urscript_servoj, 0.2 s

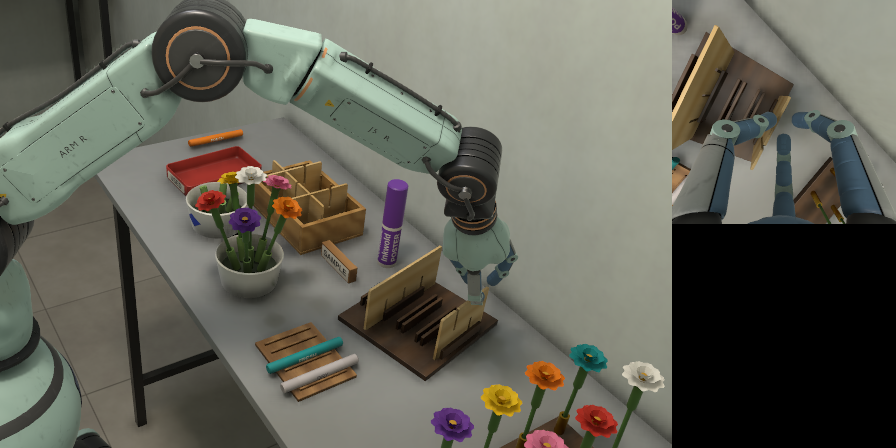R joints 44 36 74 30 49 29, 508 -412 920, 38 0 -92, 1 -100 1, 22, tips 0 -18 147, 16 10 147, -17 10 147. Torso joints 190. Base. Camera -301 -831 1600, 62 55 -56, 70 -71 8
servoj([0.7743, 0.6279, 1.2910, 0.5272, 0.8594, 0.5066])
rq_move(215)
set_thumb([0.000, -0.018, 0.147])
set_index([0.016, 0.010, 0.147])
set_middle([-0.017, 0.010, 0.147])
set_torso([0.190])
set_base([0.000, 0.000, 0.0000])

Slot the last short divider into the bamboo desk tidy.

servoj([0.7704, 0.6385, 1.2984, 0.5337, 0.8421, 0.4984])
set_thumb([0.000, -0.019, 0.147])
set_index([0.016, 0.009, 0.146])
set_middle([-0.017, 0.009, 0.147])
